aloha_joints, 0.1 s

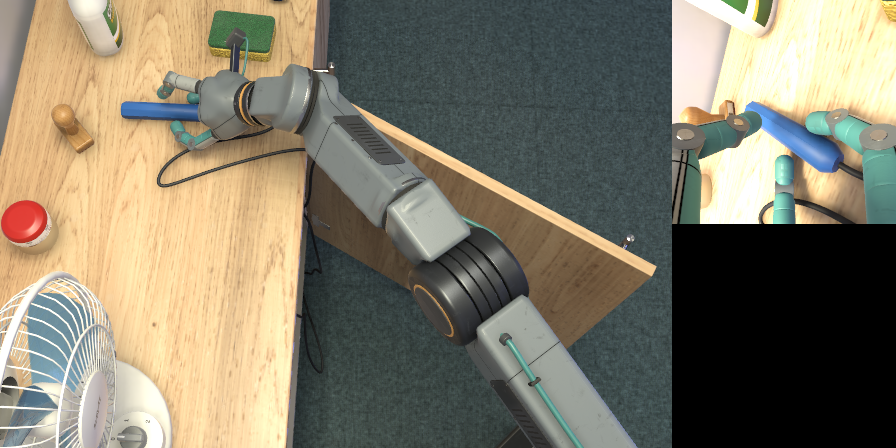R joints 6 70 34 37 41 109, 936 11 763, 74 34 -58, -52 -25 -82, 42, tips 0 -30 146, 25 15 146, -25 15 146. Torso joints 285. Camera 341 237 1779, 28 -25 -93, -67 -74 0
[0.109, 1.221, 0.593, 0.641, 0.714, 1.894, 0.30, 0.000, -0.030, 0.146, 0.025, 0.015, 0.146, -0.025, 0.015, 0.146, 0.285]

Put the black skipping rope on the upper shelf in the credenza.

[0.108, 1.238, 0.577, 0.644, 0.710, 1.893, 0.33, 0.000, -0.031, 0.147, 0.028, 0.016, 0.146, -0.028, 0.017, 0.147, 0.285]
